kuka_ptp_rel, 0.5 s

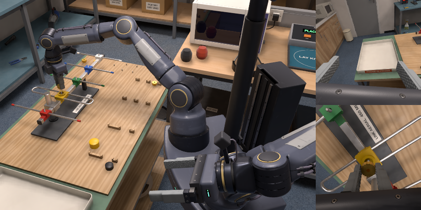R joints 47 46 35 51 -43 82 -44, 518 -549 177, 0 0 -100, -43 90 0, 26. L joints 2 -49 -18 133 32 46 91, 295 255 421, 84 -44 -31, -52 -81 -27, 110. Torso joints 552. Base. Camera 435 667 972, -23 -75 -62, -96 28 1

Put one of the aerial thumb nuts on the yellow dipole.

R: PTP_REL {A1 0.78, A2 1.76, A3 1.94, A4 0.21, A5 -2.20, A6 -0.80, A7 1.05}
R: GRIP(0.0)
L: PTP_REL {A1 -0.05, A2 -0.01, A3 -0.11, A4 0.09, A5 -0.01, A6 -0.06, A7 -0.10}
